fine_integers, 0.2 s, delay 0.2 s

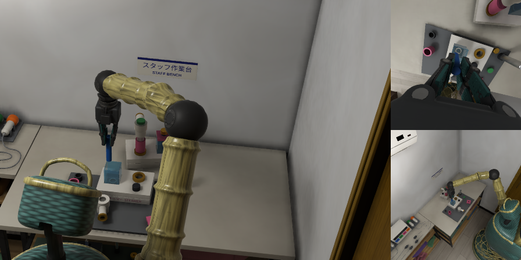R 750 -33 249, 1 0 -100, -7 -100 0, 16. Camera -860 -257 1481, 81 -4 -59, 0 -100 7
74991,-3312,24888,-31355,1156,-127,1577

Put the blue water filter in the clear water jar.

74681,-4689,20321,-31411,1158,-78,958
